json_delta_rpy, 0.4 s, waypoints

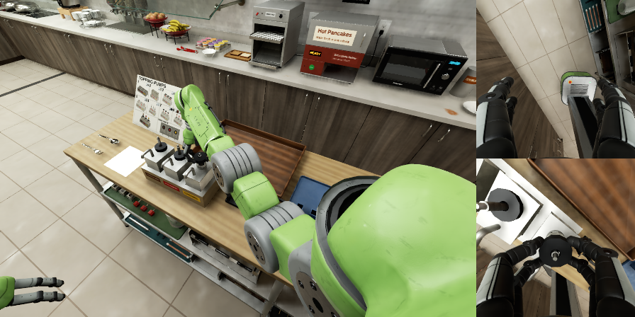R 675 -264 207, 0 0 -100, -39 -92 0, 33, tips 19 -25 145, 18 25 145, -18 25 146, -18 -25 146. L 470 318 189, 0 0 -100, 0 -100 0, 126, tips 18 74 147, 18 -74 147, -18 -74 147, -18 74 147. Base. Head -35 45. Camera 102 -47 793, 58 -41 -71, -57 -82 0

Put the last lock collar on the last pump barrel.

{"right": {"position": {"x": -0.4, "y": 0.4, "z": -32.5}, "rotation": {"roll": 0.0, "pitch": -0.1, "yaw": 0.0}, "grip": 0.15, "thumb": {"thumb_x": -0.6, "thumb_y": 20.0, "thumb_z": -7.9}, "index": {"index_x": 2.0, "index_y": -30.0, "index_z": -12.0}, "middle": {"middle_x": 2.0, "middle_y": -32.0, "middle_z": -13.0}, "ring": {"ring_x": 2.0, "ring_y": 32.0, "ring_z": -14.0}}, "left": {"position": {"x": -0.1, "y": 0.0, "z": 0.0}, "rotation": {"roll": 0.0, "pitch": 0.1, "yaw": 0.0}}, "base": {"forward": -0.1, "left": 0.0, "turn_left": 0.0}}
